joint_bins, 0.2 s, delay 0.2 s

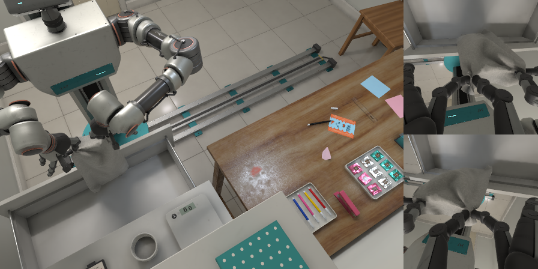R joints 103 40 -78 114 126 -97 162, 462 -137 986, -27 18 -95, 13 -97 -22, 0, tips 0 -11 145, 23 100 132, 0 7 145, -23 99 132. L joints 106 17 -93 83 -56 90 -28, 463 -15 986, -27 -18 -95, -6 -98 21, 1, tips 0 11 145, 23 -100 131, 0 -8 145, -23 -100 131. Torso joints 538. Base. Camera 1049 33 1857, -42 25 -87, 50 87 1

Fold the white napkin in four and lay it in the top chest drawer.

128 128 128 128 128 128 128 0 128 128 128 128 128 128 128 128 128 128 128 128 128 128 128 128 128 128 128 0 128 128 128 128 128 128 128 128 128 128 128 128 128 128 128 128
